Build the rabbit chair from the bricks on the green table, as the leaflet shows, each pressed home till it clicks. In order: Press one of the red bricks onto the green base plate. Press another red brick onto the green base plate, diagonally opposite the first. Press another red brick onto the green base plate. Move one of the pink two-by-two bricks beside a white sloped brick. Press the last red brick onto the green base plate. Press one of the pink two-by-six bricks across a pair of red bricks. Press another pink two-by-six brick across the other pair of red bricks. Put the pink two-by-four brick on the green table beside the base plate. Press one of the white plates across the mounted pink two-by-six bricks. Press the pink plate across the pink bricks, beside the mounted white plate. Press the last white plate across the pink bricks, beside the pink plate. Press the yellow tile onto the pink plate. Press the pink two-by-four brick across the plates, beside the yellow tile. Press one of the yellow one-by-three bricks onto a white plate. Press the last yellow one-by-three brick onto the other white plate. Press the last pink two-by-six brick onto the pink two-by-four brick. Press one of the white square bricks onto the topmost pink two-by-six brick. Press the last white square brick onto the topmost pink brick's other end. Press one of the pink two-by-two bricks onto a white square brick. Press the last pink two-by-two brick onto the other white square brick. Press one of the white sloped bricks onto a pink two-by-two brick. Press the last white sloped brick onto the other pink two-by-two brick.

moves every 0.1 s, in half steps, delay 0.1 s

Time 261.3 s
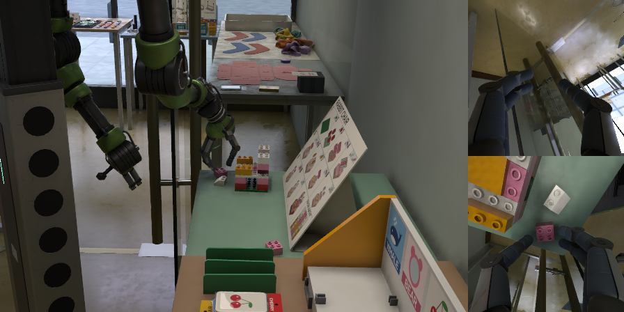C523 R491662623500600500410500456040t500471646i512527646m488528646e460572537 L418682638508578562433458562041t500529645i512472647m488472647e380574609

hold
R499500496
hold
R500502500
R503504503500498500500
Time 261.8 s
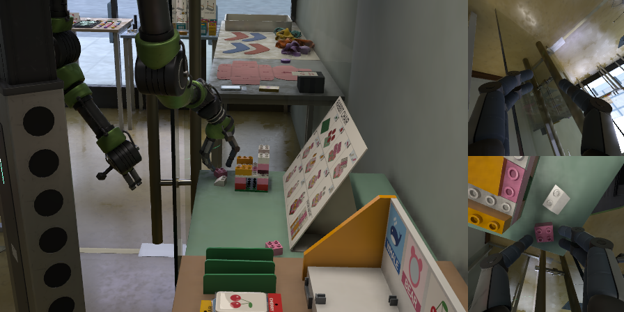C523 R491662623500600500410500456040t500471646i512527646m488528646e460572537 L418682638508578562433458562041t500529645i512472647m488472647e380574609

R504508502500496500500
R503514500
R502516499
R499518498
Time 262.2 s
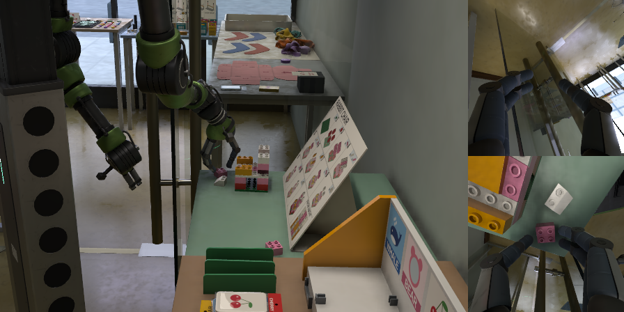C523 R492664623500600500411500455040t500471646i512527646m488528646e461572539 L418682638508578562433458562041t500529645i512472647m488472647e380574609

R499516498
R499512498
hold
hold
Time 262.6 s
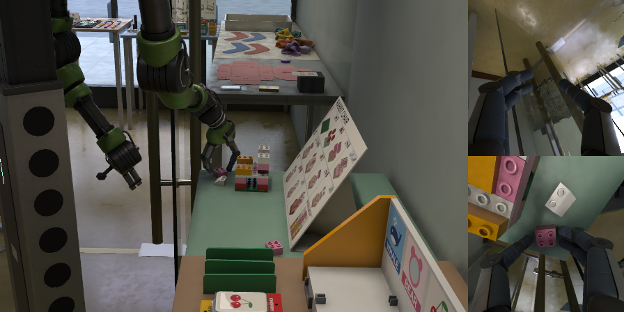C523 R492667623500600500411500454040t500471646i512527646m488528646e461571540 L418682638508578562433458562041t500529645i512472647m488472647e380574609

hold
Rt500504500i500497500m500496500
R499500498t500505500i500496500
Rt500505500m500496500
Rt500505500i500496500m500496500
